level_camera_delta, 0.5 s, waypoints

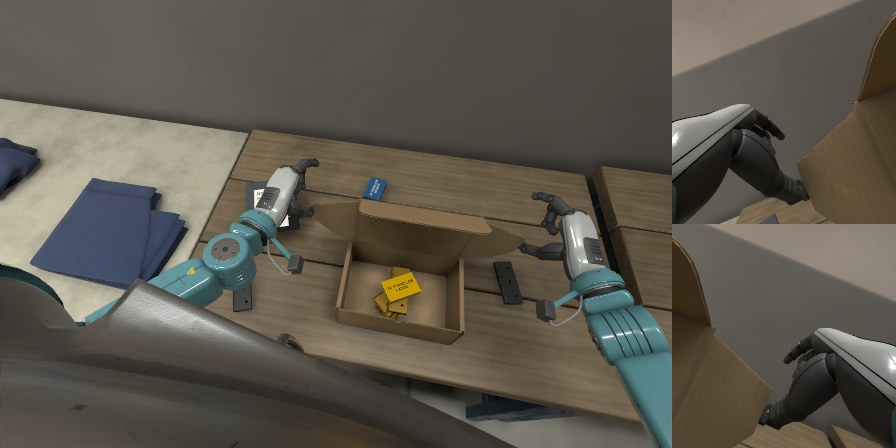R 349 499 328, -24 64 73, 23 -70 68, 51, tips 14 2 124, 15 92 125, 7 44 74. L -44 500 407, 50 64 59, -4 69 -72, 50, tips 14 -2 124, 15 -92 126, 6 -44 74. Base. Head 23 57. Camera 710, 0 84 54, 100 0 0

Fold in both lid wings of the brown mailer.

R471501465500500500501t503500500m500500499 L513501456500500500501t502501500i500499500m500500500 B500500500
